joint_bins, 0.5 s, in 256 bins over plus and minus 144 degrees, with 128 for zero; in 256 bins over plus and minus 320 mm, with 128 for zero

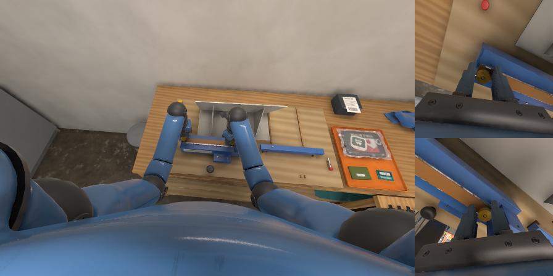R joints -18 14 83 0 -98 151, 504 -79 909, 0 0 -100, 73 -68 0, 29. L joints -7 12 87 0 -98 -159, 508 165 909, 0 0 -100, 25 -97 0, 32. Torso joints 805. Base. Camera 94 5 1711, 46 4 -89, 9 -100 0

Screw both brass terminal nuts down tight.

128 128 128 128 128 106 77 128 128 129 128 128 151 88 128 128 128 128
